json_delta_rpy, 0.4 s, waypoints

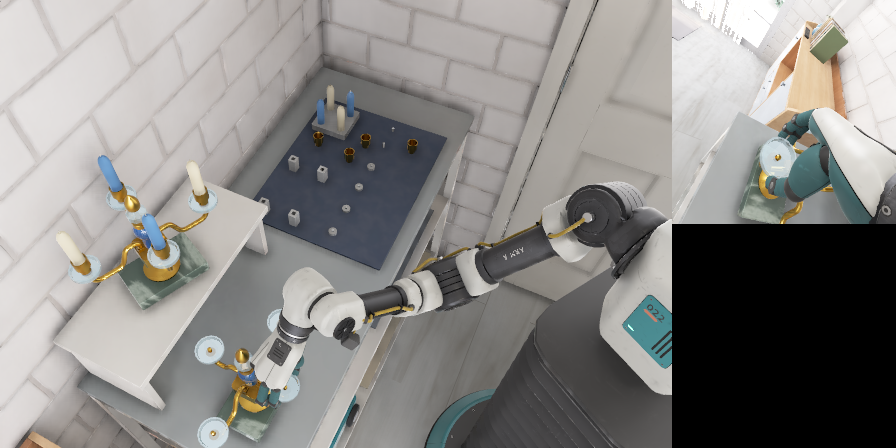R 554 -321 190, 1 -3 -100, 92 40 0, 51, tips 15 14 124, 23 81 125, 6 80 125, -10 42 56, -22 42 51. Base. Camera 665 68 1272, -29 -50 -82, -85 52 -1

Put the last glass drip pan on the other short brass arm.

{"arm": {"position": {"x": -0.1, "y": -0.7, "z": -6.8}, "grip": 0.38, "thumb": {"thumb_x": 0.8, "thumb_y": 11.9, "thumb_z": -1.1}, "index": {"index_x": -0.6, "index_y": -6.0, "index_z": -0.4}, "middle": {"middle_x": 0.0, "middle_y": -5.3, "middle_z": -1.0}, "ring": {"ring_x": -0.1, "ring_y": -0.2, "ring_z": 0.3}, "little": {"little_x": 0.4, "little_y": 0.0, "little_z": 0.0}}, "base": {"forward": -0.1, "left": 0.0, "turn_left": 0.0}}
